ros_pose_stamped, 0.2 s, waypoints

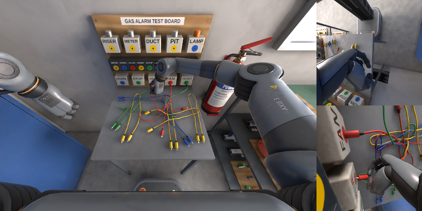R 668 45 820, 54 65 -54, -50 -28 -82, 0, tips 15 39 107, 24 53 109, 6 43 70, -13 41 62. L 407 372 944, 62 31 -73, 44 63 64, 6, tips 17 -30 107, 25 -62 109, 6 -44 75, -13 -40 67. Base. Head 0 50. Camera 127 0 1282, 65 0 -76, 0 -100 0
right_pose: {position: {x: 0.6684, y: 0.0454, z: 0.8202}, orientation: {x: -0.791, y: 0.381, z: -0.115, w: 0.465}}
right_gripper: {position: 0.0000}
right_thumb: {thumb_x: 0.0152, thumb_y: 0.0388, thumb_z: 0.1073}
right_index: {index_x: 0.0245, index_y: 0.0530, index_z: 0.1093}
right_middle: {middle_x: 0.0056, middle_y: 0.0433, middle_z: 0.0702}
right_ring: {ring_x: -0.0133, ring_y: 0.0411, ring_z: 0.0623}
left_pose: {position: {x: 0.4066, y: 0.3715, z: 0.9443}, orientation: {x: 0.333, y: 0.867, z: 0.272, w: 0.251}}
left_gripper: {position: 0.0064}
left_thumb: {thumb_x: 0.0173, thumb_y: -0.0300, thumb_z: 0.1073}
left_index: {index_x: 0.0253, index_y: -0.0623, index_z: 0.1089}
left_middle: {middle_x: 0.0056, middle_y: -0.0436, middle_z: 0.0749}
left_ring: {ring_x: -0.0131, ring_y: -0.0401, ring_z: 0.0669}
base: {forward: 0.0000, left: 0.0000, turn_left: 0.000}
head: {pan: -0.001, tilt: 0.869}

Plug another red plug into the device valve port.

right_pose: {position: {x: 0.6687, y: 0.0394, z: 0.8242}, orientation: {x: -0.794, y: 0.369, z: -0.130, w: 0.465}}
right_gripper: {position: 0.0002}
right_thumb: {thumb_x: 0.0180, thumb_y: 0.0433, thumb_z: 0.1051}
right_index: {index_x: 0.0244, index_y: 0.0483, index_z: 0.1066}
right_middle: {middle_x: 0.0056, middle_y: 0.0433, middle_z: 0.0703}
right_ring: {ring_x: -0.0135, ring_y: 0.0413, ring_z: 0.0617}
left_pose: {position: {x: 0.4070, y: 0.3716, z: 0.9442}, orientation: {x: 0.333, y: 0.867, z: 0.272, w: 0.251}}
left_thumb: {thumb_x: 0.0173, thumb_y: -0.0297, thumb_z: 0.1076}
left_index: {index_x: 0.0254, index_y: -0.0622, index_z: 0.1089}
left_middle: {middle_x: 0.0056, middle_y: -0.0435, middle_z: 0.0743}
left_ring: {ring_x: -0.0132, ring_y: -0.0399, ring_z: 0.0663}
base: {forward: 0.0002, left: 0.0000, turn_left: 0.000}
head: {pan: -0.011, tilt: 0.869}
